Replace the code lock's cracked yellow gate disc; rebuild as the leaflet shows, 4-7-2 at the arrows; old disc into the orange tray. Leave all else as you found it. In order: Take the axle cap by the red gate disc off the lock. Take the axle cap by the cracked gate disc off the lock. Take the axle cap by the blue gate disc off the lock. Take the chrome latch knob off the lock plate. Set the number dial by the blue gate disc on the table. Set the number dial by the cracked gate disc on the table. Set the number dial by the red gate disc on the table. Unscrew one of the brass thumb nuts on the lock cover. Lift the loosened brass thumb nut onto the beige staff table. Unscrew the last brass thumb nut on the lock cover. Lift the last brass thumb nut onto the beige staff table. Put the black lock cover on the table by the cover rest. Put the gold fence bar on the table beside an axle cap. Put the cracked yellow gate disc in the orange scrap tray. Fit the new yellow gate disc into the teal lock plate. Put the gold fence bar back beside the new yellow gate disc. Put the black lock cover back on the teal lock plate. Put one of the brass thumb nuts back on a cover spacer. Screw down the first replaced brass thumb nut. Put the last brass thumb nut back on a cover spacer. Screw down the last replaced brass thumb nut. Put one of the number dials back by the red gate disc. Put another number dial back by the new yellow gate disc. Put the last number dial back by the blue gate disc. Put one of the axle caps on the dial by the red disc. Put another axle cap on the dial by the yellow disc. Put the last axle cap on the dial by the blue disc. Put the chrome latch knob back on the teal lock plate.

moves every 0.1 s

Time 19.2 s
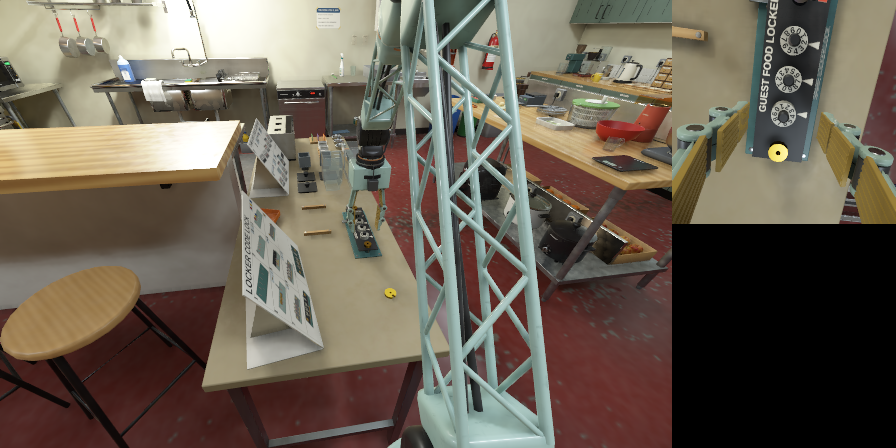C536 R526650451500600500599500514074e531481368 E469536

R500502499500500500460
R500499499500500500460
hold
hold
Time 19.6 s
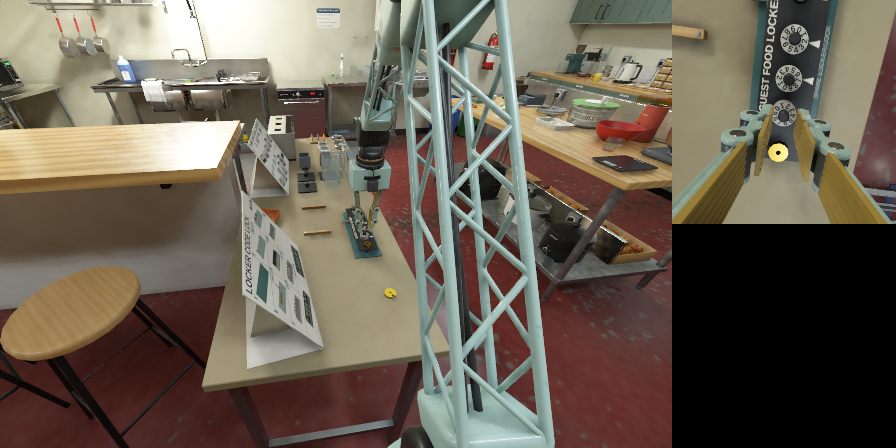C536 R526650450500600500599500514027e531481368 E469536

R500504501
R500511501
R500513500
R500509500
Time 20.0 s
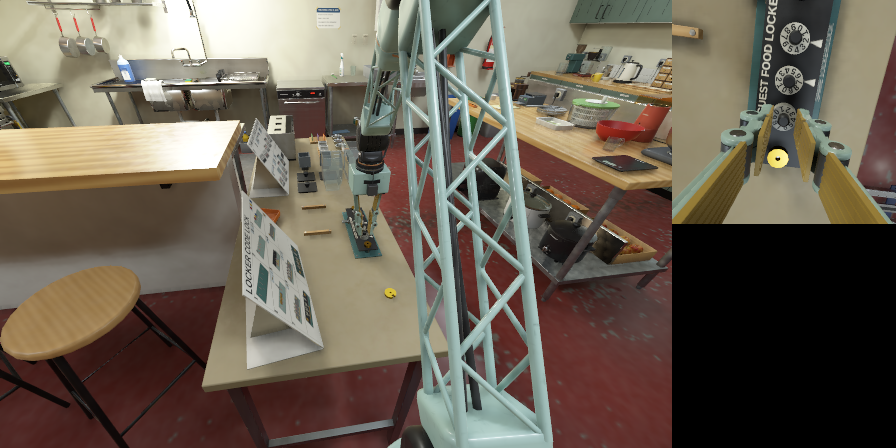C536 R526654450500600500599500514027e531483370 E469536

R499504500
hold
R500500500
R501500500500500500473
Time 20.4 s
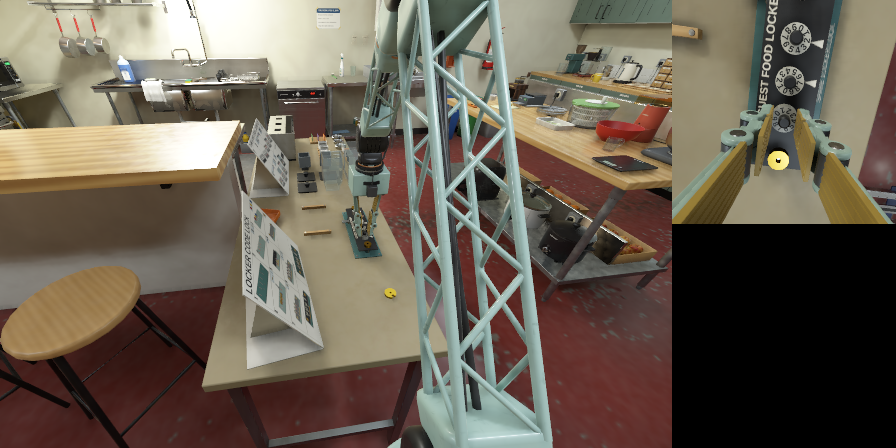C536 R526654451500600500599500514027e531483371 E469536

R500500500
hold
hold
hold
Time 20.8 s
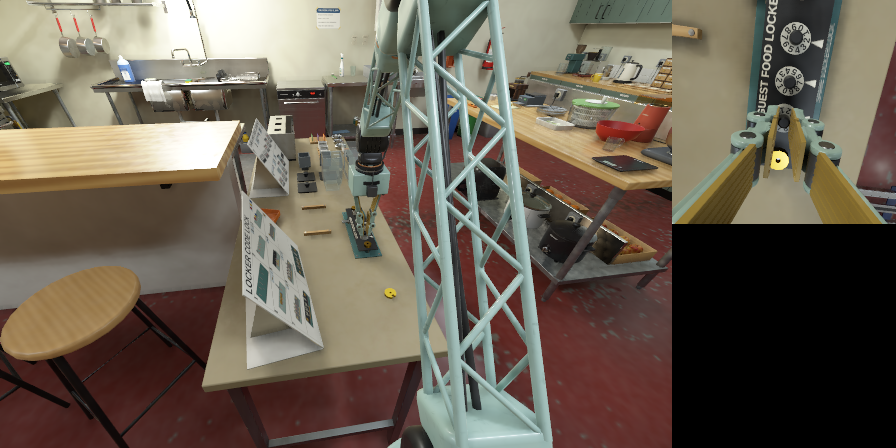C536 R526654451500600500599500514013e531483371 E469536

hold
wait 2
R500492500
R500484500
R499478498
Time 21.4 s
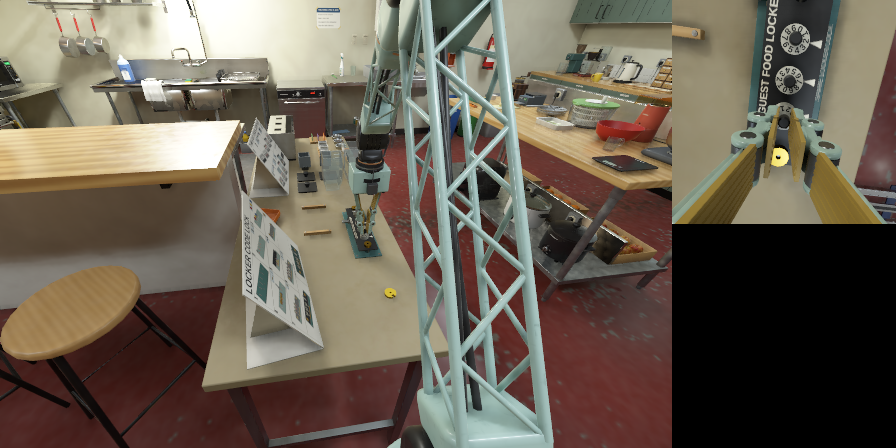C536 R526651451500600500599500514013e531482369 E469536

R495480496
R480485485
R466492474
R459497468
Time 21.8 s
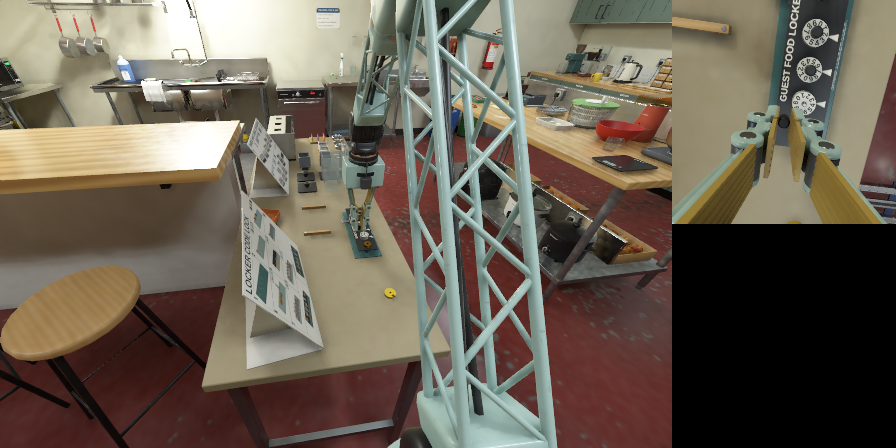C536 R518644444500600500599500513013e527476361 E469536

R458501466
R459510468
R464520472
R476533481
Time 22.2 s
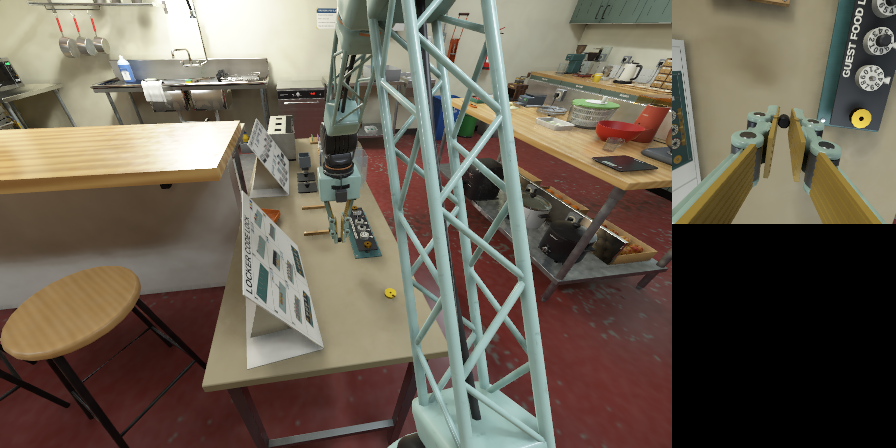C536 R500648431502600501599498514013e516473356 E469536

R488540489
R496537497
R499527499
R501516500
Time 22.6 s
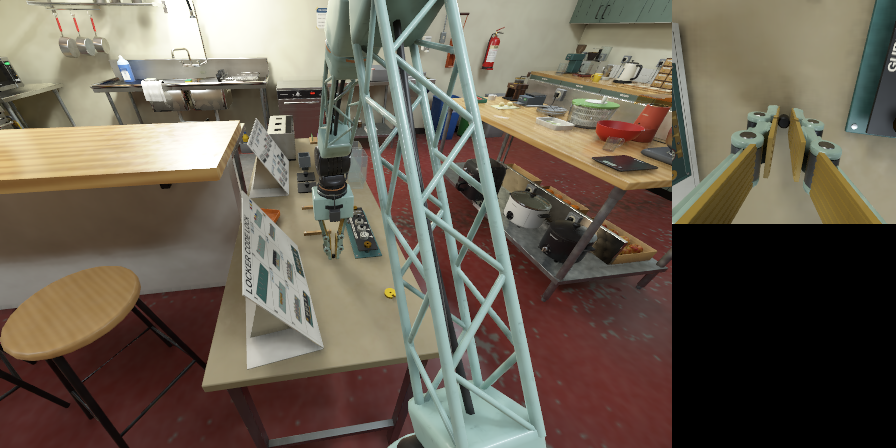C536 R497663428501600499599500514013e512481365 E469536

R501509500
hold
hold
R500501501500500500513
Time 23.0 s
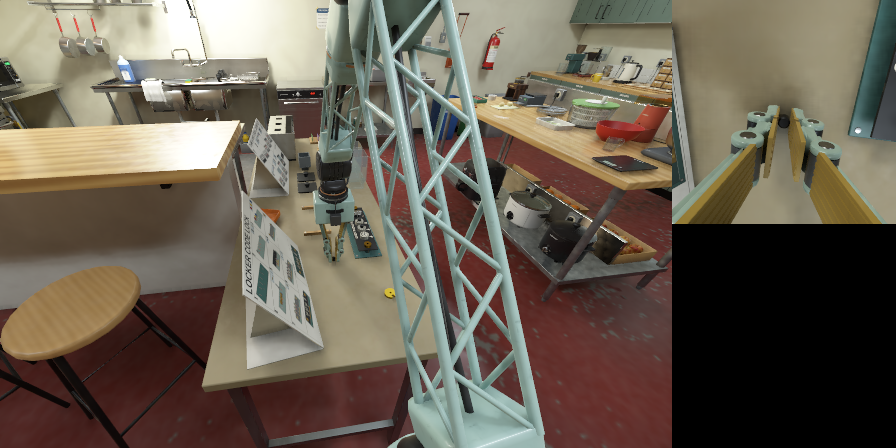C536 R497665428500600500599500514013e512482366 E469536

hold
hold
hold
hold
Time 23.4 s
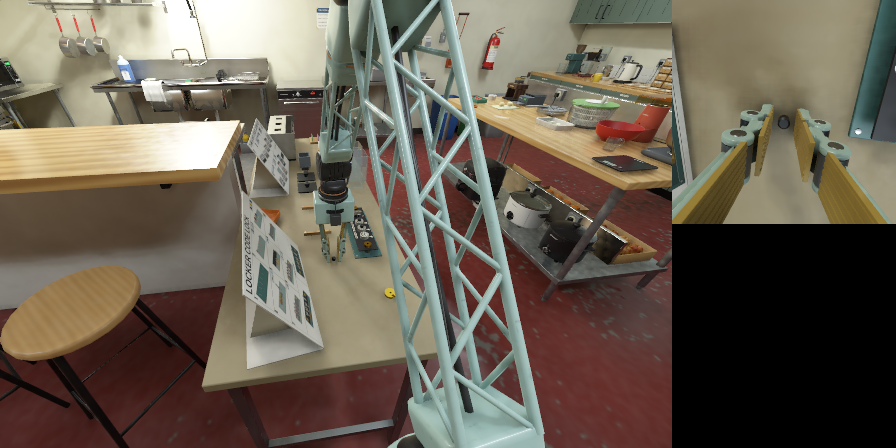C536 R497666428500600500599500514026e512482366 E469536

hold
R500489500
R501477501
R505466507
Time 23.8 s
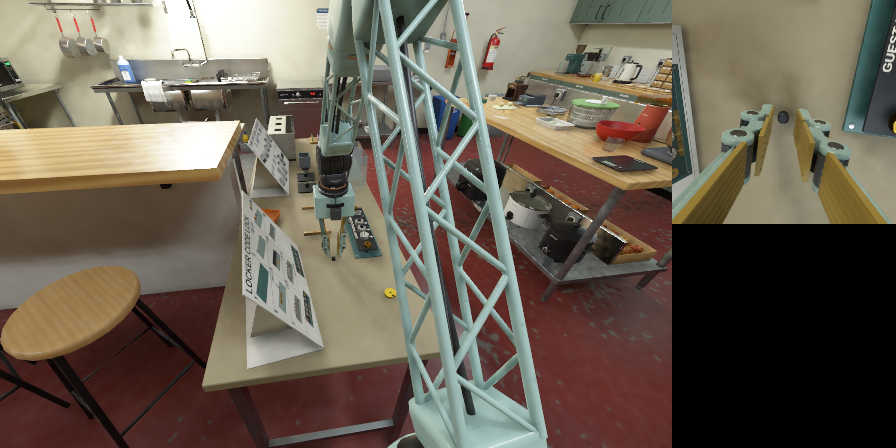C536 R498659429500600500599500514026e513479363 E469536

R512464515
R523472527
R531485538
R534496544
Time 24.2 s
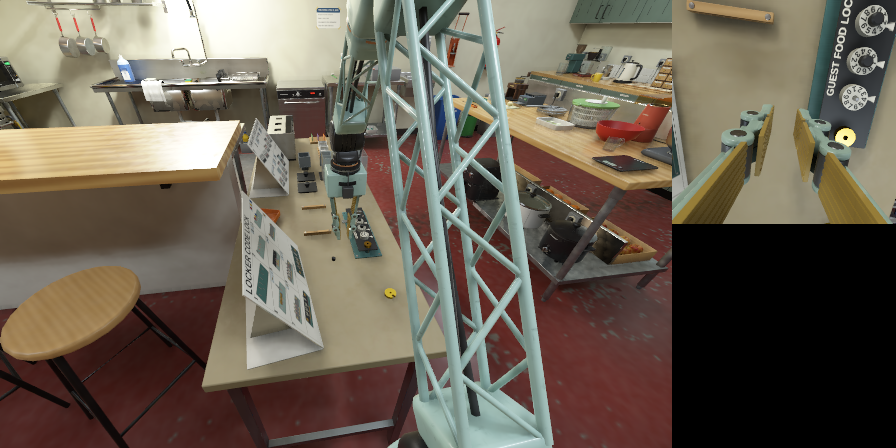C536 R508648442499600500599501514026e520477361 E469536

R535499543
R534502541
R531503537
R523503528
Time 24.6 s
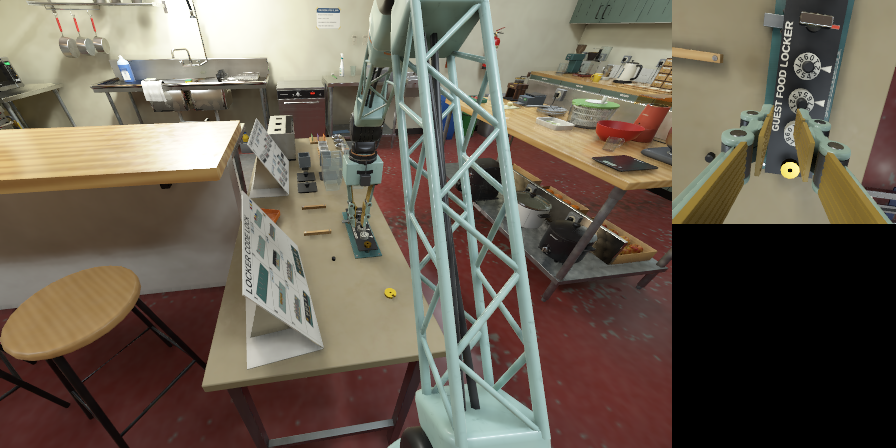C536 R522648458499600498599501514026e528484371 E469536

R515504518
R508503509
hold
hold
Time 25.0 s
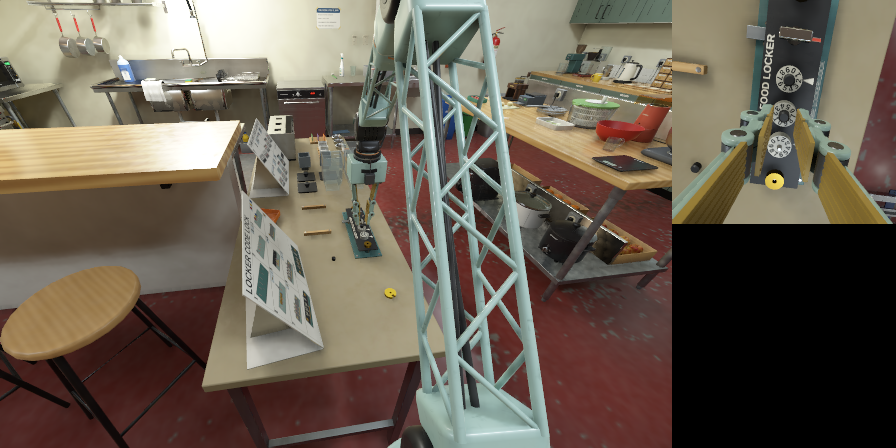C536 R525649462500600499599501514026e530487374 E469536

hold
R500507500
R500513500
R500513500
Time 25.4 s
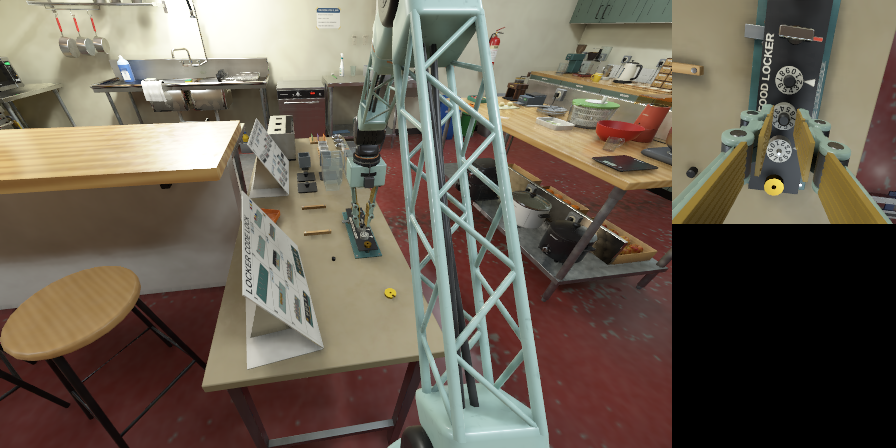C536 R525652462500600500599500514026e530488375 E469536

R500507500
hold
R500501500
R500500499500500500474
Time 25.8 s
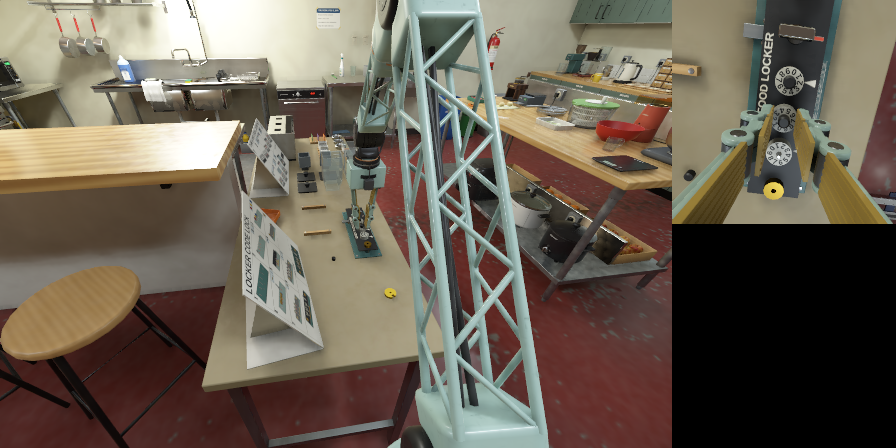C536 R525654462500600500599500514026e530489376 E469536

hold
hold
hold
hold
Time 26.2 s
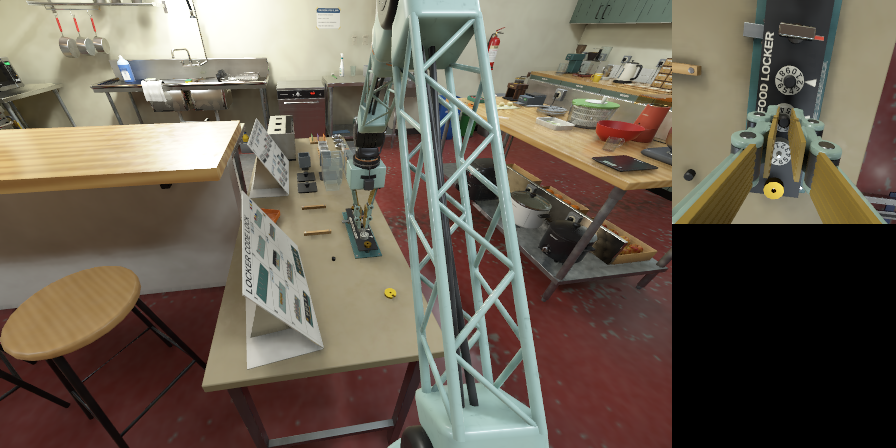C536 R525654462500600500599500514013e530488376 E469536

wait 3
R500492500
R499484500
R498477498
R494480495
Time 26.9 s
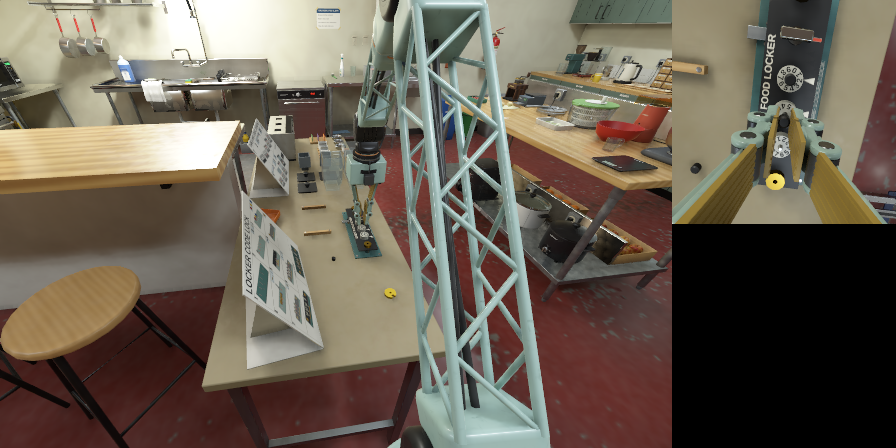C536 R524648461500600500599500514013e530485373 E469536

R481486483
R467493471
R460498464
R459500463
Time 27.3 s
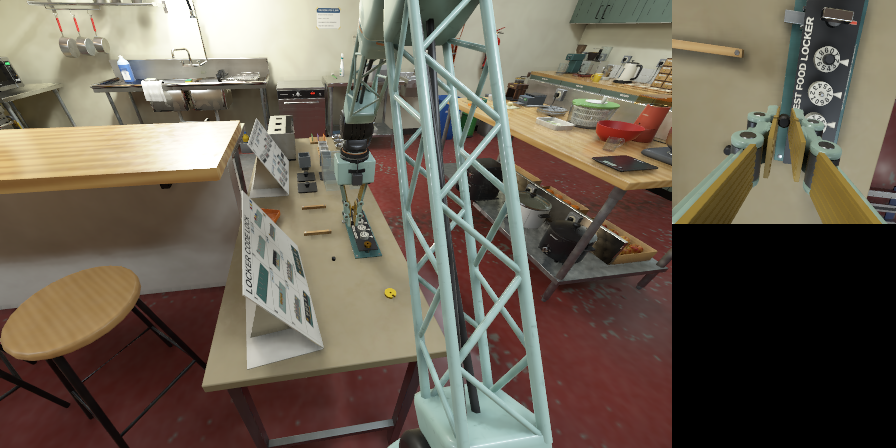C536 R512644450501600501599499513013e523479364 E469536

R461508465
R465519469
R476533479
R487541489
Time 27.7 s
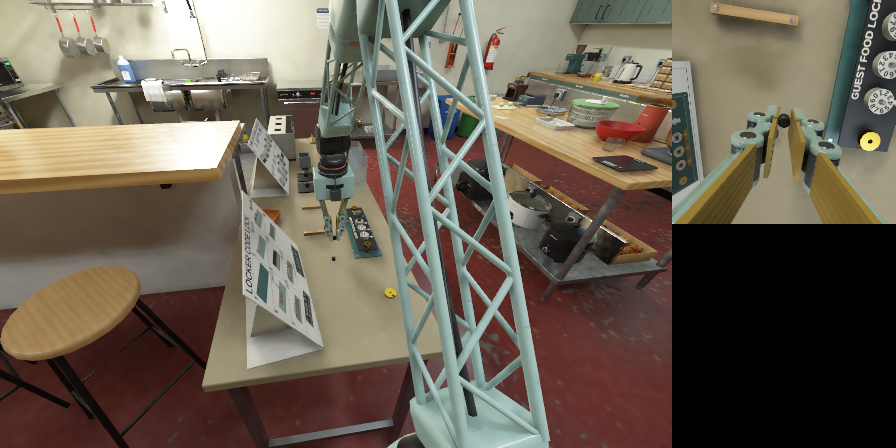C536 R497652438502600501599498514013e514478362 E469536

R496538497
R499527499
R501516500
R500509500
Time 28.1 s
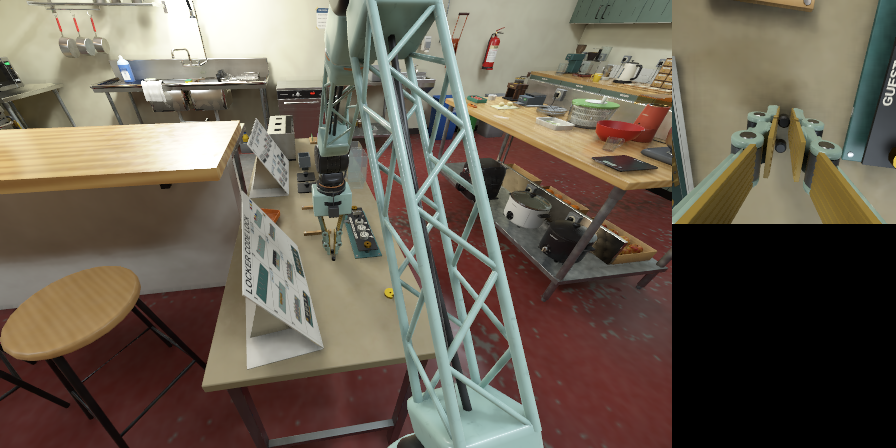C536 R496665436500600499599500514013e512485369 E469536

hold
R500501500
hold
hold
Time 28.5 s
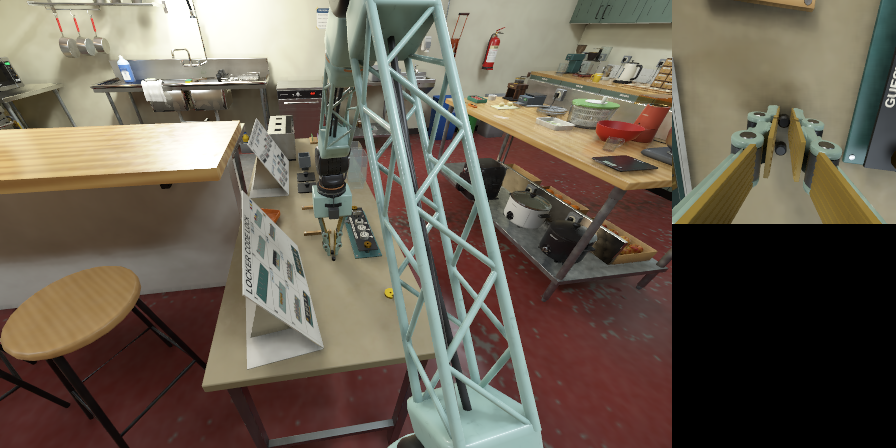C536 R496665436500600500599500514013e512485370 E469536

R500501500500500500513
hold
hold
hold
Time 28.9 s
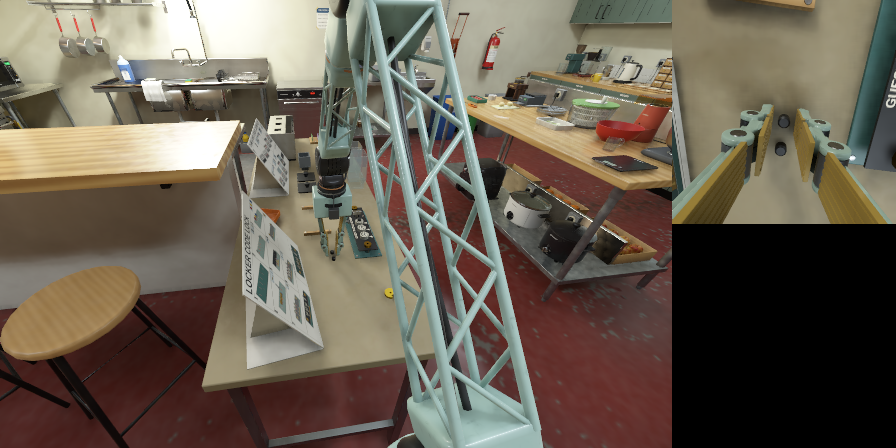C536 R496666436500600500599500514026e512485370 E469536

hold
hold
R500491500
R501481501
R503471504
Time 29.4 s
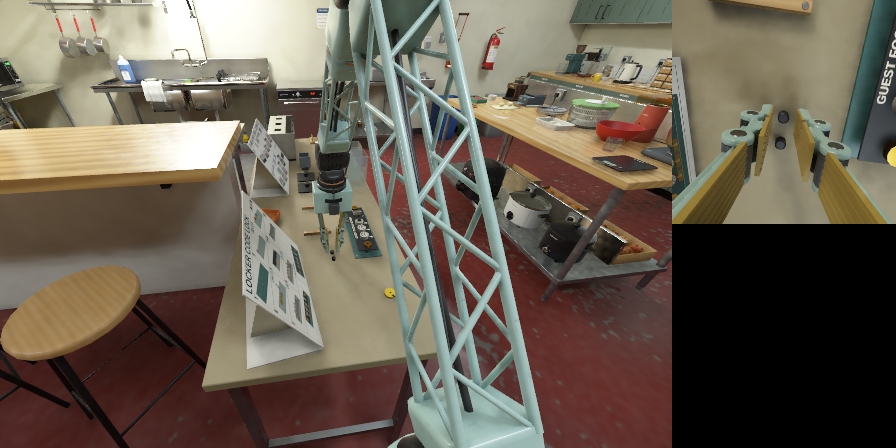C536 R496660437500600500599500514026e513483367 E469536

R507468509
R515470520
R523478531
R527491538
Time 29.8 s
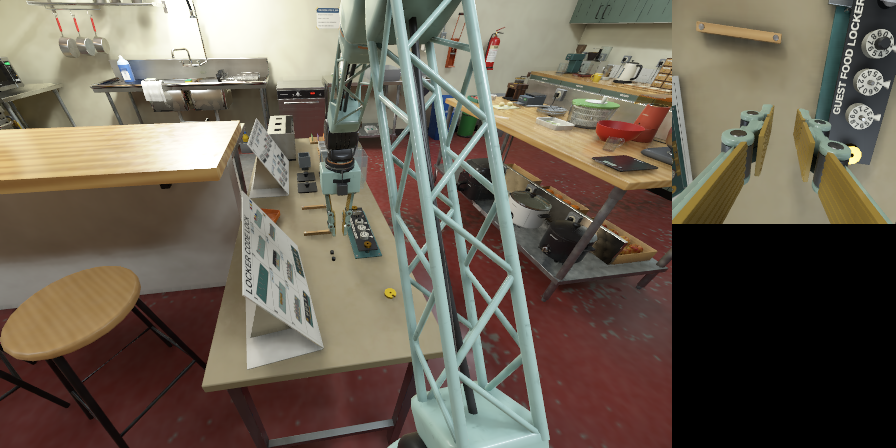C536 R502649445500600500599500514026e518479364 E469536

R529498539
R529502540
R529501539
R527501536
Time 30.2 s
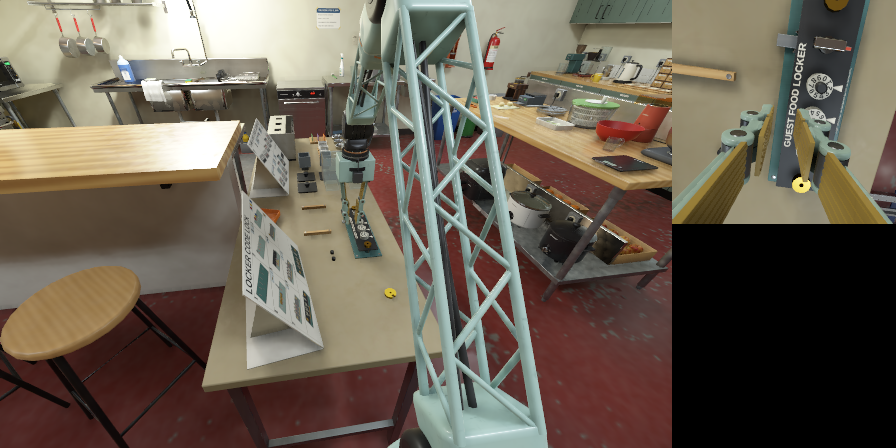C536 R516648463499600498599501514026e525487374 E469536

R523502531
R517504524
R511504515
R506503508
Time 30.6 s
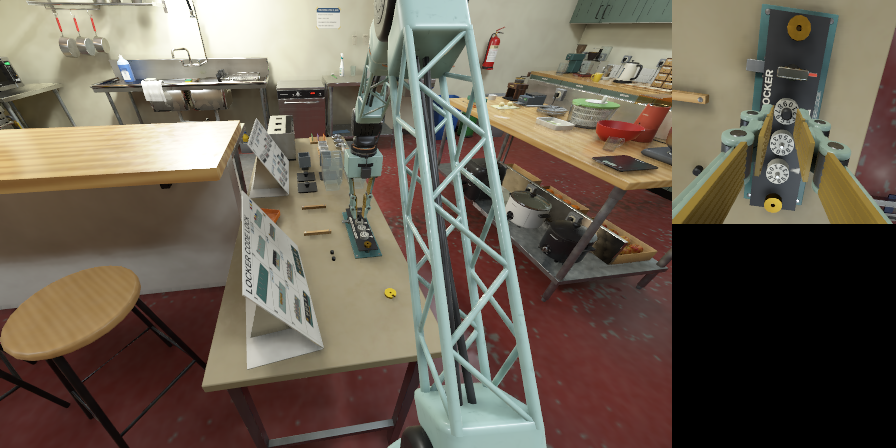C536 R523649472499600498599501514026e529492380 E469536

hold
hold
hold
R499507500
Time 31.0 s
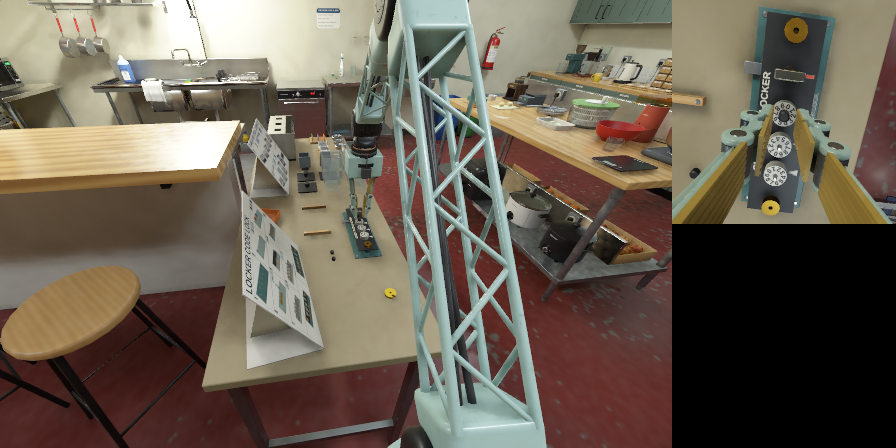C536 R523650473500600500599500514026e529492380 E469536

R499513500
R500513500
R500507500
R500503500
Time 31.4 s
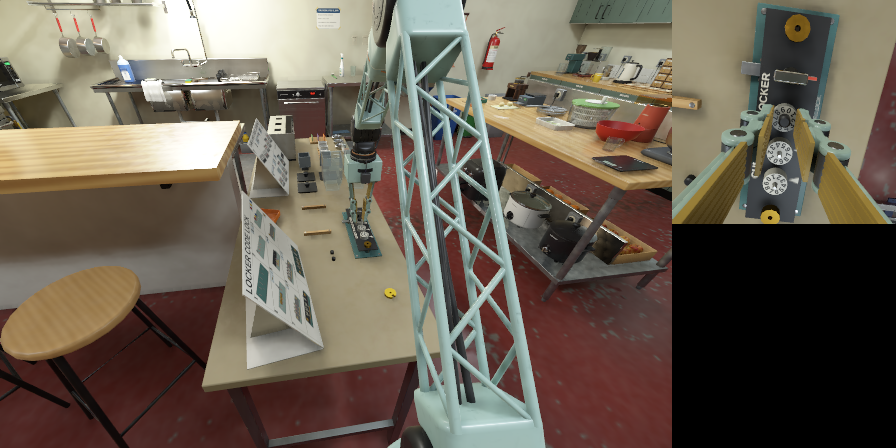C536 R523654473500600500599500514026e529494382 E469536

hold
hold
R500500500500500500474
hold
hold
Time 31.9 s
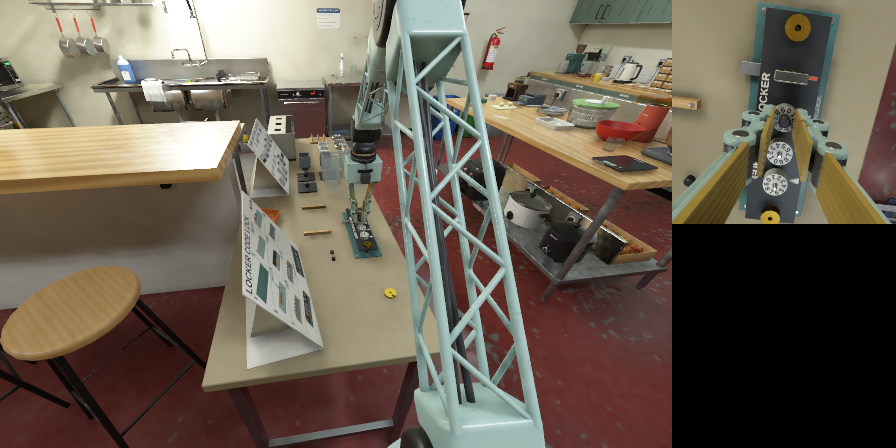C536 R523654473500600500599500514017e529494382 E469536

hold
hold
hold
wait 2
R500492500
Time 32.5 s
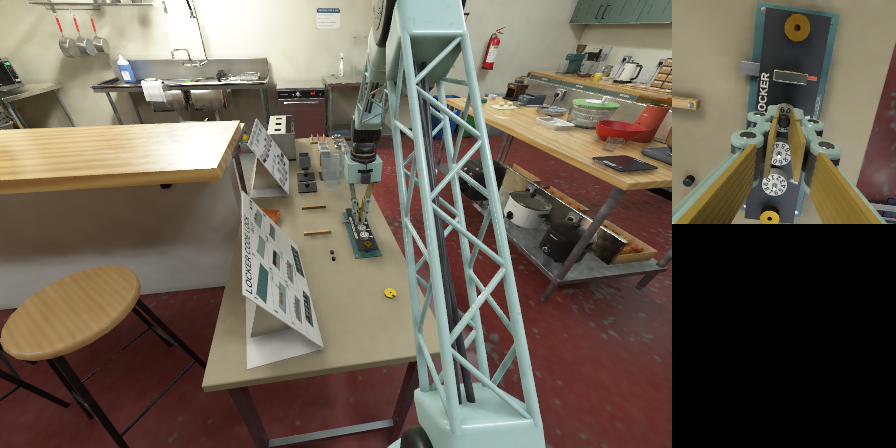C536 R523654473500600500599500514013e529494382 E469536

R499484500
R498477500
R493480501
R475486502
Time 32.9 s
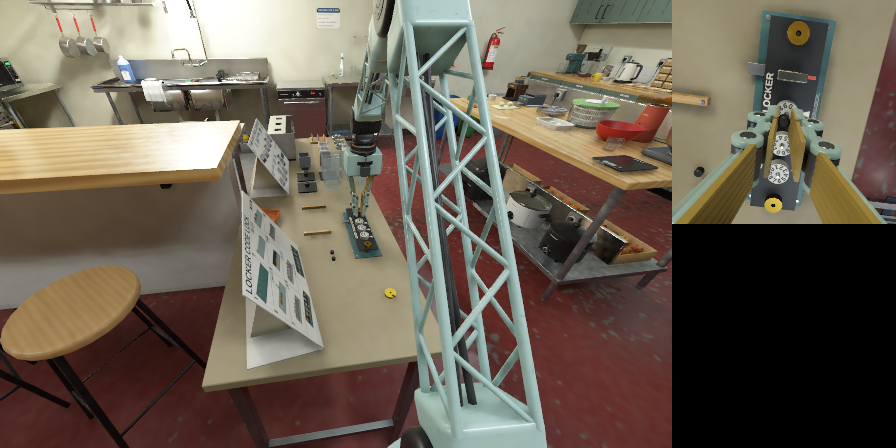C536 R522646473500600500599500514013e529491379 E469536

R457494505
R449508506
R453519505
R469533504
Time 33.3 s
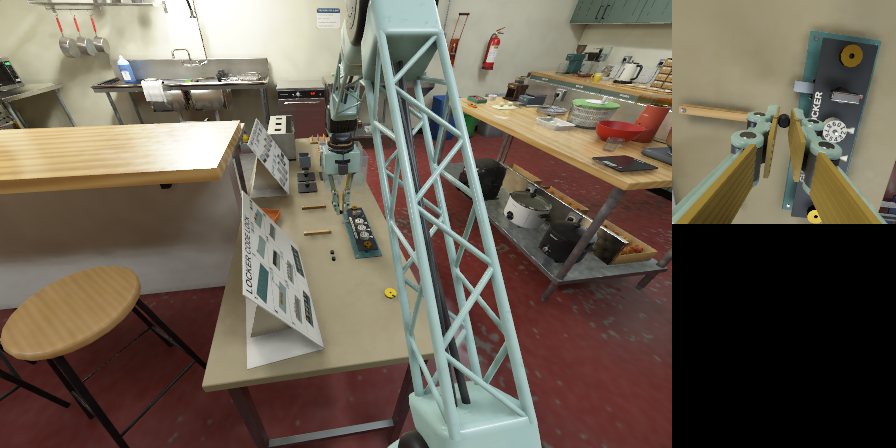C536 R502648475501600499599499513013e517495381 E469536

R485541502
R495538501
R499527500
R501516499
